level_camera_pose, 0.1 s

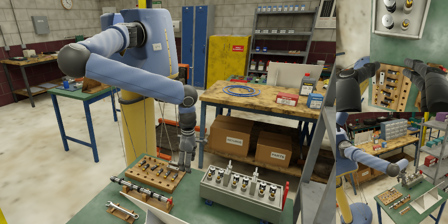R 89 642 840, 7 99 10, -41 12 -91, 59, tips 0 -42 177, 15 40 178, -15 40 178. Camera 763, -1 41 91, 100 2 0
R522660460507599510459512409059t500500500i500500500m500500500

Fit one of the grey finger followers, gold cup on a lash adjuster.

R513665467511598518456521413061t500499500i500501500m500501500
